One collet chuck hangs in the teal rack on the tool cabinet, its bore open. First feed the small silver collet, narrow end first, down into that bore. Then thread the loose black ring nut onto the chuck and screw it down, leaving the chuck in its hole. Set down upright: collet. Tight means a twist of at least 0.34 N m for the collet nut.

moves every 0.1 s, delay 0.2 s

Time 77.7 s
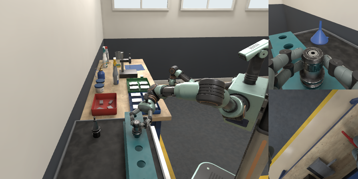C527 R593693614500600500436500424126t500425646i512574647m488574647e651660566 L501624401454525415412503548026t500522645i512477646m488480646e574579392

hold
hold
hold
hold
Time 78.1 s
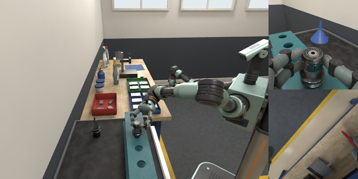C527 R593693614500600500436500424126t500425646i512574647m488574647e651661566 L501625401454526415412503548026t500522645i512477646m488480646e574579392

L502496500499500501500
hold
hold
hold
hold
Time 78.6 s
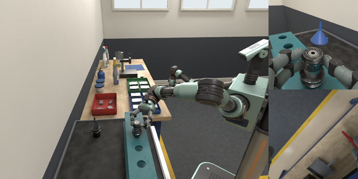C527 R593693614500600500436500424126t500425646i512574647m488574647e651660566 L501624401454525415412502548026t500522645i512477646m488480646e573578393

hold
L503501500501500500500
L502505500
L502505500
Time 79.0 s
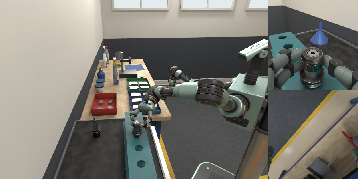C527 R593692614500600500436500424126t500425646i512574647m488574647e651660566 L501625401454526415412502548026t500522645i512477646m488480646e573579392

L502503500
L503502500
L503501500
L502500500
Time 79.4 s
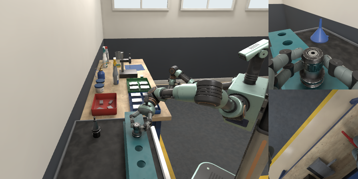C527 R593693614500600500436500424126t500425646i512574647m488574647e651660566 L501628401454526415412502548026t500522645i512477646m488480646e572580393

L502500500t500478491i500518495m500518493
Lt500492497i500506498m500507498
Lt500501500i500499500m500499500
Lt500502500i500498500m500498500
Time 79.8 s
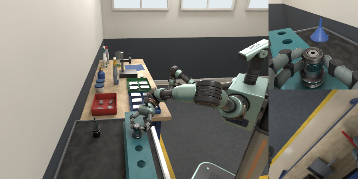C527 R593692614500600500436500424126t500425646i512574647m488574647e651660566 L501629401454525415412502548027t500522645i512477646m488479646e572580393

L502499500t500503500i500497500m500497500
Lt500503500i500496500m500496500
Lt500510500i500490500m500488500
Li500493500m500490500
hold
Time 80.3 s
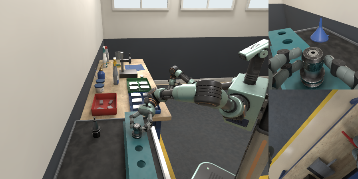C527 R594693614500600500436500424126t500425646i512574647m488574647e651660566 L501629401454525415412502548043t500530645i512469646m488470647e572580393

hold
Li500499501
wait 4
L502499499
hold
hold
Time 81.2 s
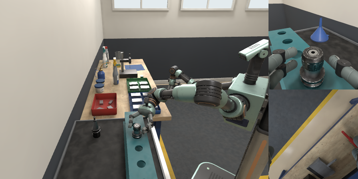C527 R594693614500600500436500424126t500425646i512574647m488574647e651660566 L501629401454525415412502548051t500535645i512466647m488466647e572580393

L501499500
hold
L502497501501500500500t500505501i500496500m500496500
L505493505502499500500t500512501i500489500m500489500
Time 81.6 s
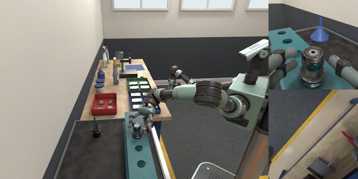C527 R594693614500600500436500424126t500425646i512574647m488574647e651660566 L501629401454525415412502548051t500535645i512466647m488466647e572580393

L507488509504498499500t500511500
L508481513508497497500
L509475515512496495500
L510470515514496495500
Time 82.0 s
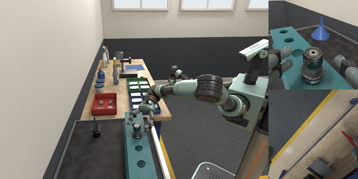C527 R593693614500600500436500424126t500425646i512574647m488574647e651660566 L503623405458535416411501545073t500546646i512456647m488456647e575573397

L509467515514495495500m500499500
L508467513513496495500
L507469512511497495500
L505482506506498497500
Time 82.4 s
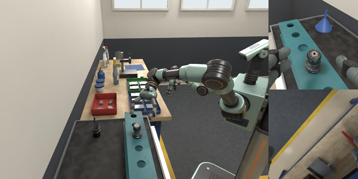C527 R594693614500600500436500424126t500425646i512574647m488574647e651660566 L507610412467554423408500539074t500547645i512455647m488455647e584562404

L502494501
hold
hold
hold
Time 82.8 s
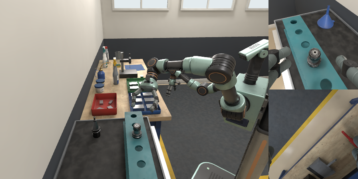C527 R593693614500600500436500424126t500425646i512574647m488574647e651660566 L508607413469558424408500538074t500547645i512455647m488455647e586560406

hold
hold
hold
L501499500
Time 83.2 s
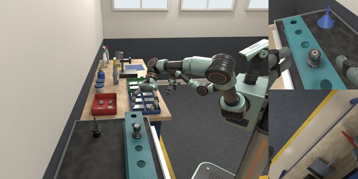C527 R594692614500600500436500424126t500425646i512574647m488574647e651660566 L508607413469557424408500538074t500547645i512455647m488455647e586560406

hold
hold
hold
hold
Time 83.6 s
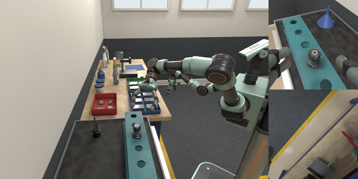C527 R594693614500600500436500424126t500425646i512574647m488574647e651660566 L507607413469557424408500538074t500547645i512455647m488455647e586560406

done
